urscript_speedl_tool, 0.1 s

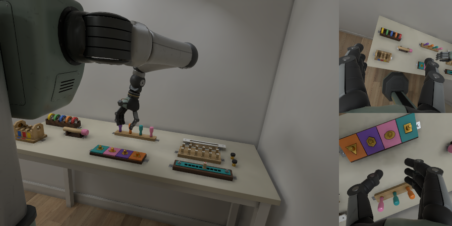R -197 384 949, -22 97 -9, -89 -16 43, 47, tips 0 -37 145, 23 28 147, 0 27 147, -23 27 147. L -731 81 913, 24 77 60, 97 -25 -7, 126, tips 0 76 145, 23 -74 147, 0 -74 147, -23 -74 147. Base. Camera 520, 3 30 95, 100 -9 0

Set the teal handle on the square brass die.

speedl(in_tool([-0.057, -0.003, -0.010, 0.16, -0.05, -0.69]), a=5) # right
rq_move(173) # right
set_thumb([0.000, -0.062, 0.001]) # right
set_index([0.000, 0.000, 0.000]) # right
set_middle([0.000, 0.000, 0.000]) # right
set_ring([0.000, 0.000, 0.000]) # right
speedl(in_tool([0.000, 0.000, 0.000, 0.00, 0.00, 0.00]), a=5) # left
rq_move(0) # left
set_thumb([0.000, 0.000, 0.000]) # left
set_index([0.000, 0.000, 0.000]) # left
set_middle([0.000, 0.000, 0.000]) # left
set_ring([0.000, 0.000, 0.000]) # left
set_base([0.000, 0.000, 0.00])
